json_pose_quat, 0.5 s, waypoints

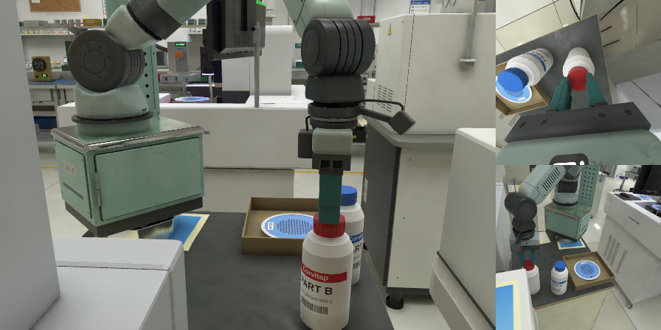R 487 74 182, 1 0 -100, 60 -80 0, 30. Camera 829 -372 410, -73 62 -28, 65 76 -1
{"arm": {"position": [0.487, 0.074, 0.182], "rotation": [0.000, 0.948, 0.318, 0.005], "gripper": 0.030}}

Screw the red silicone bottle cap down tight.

{"arm": {"position": [0.484, 0.073, 0.166], "rotation": [0.002, 0.983, 0.184, 0.001]}}
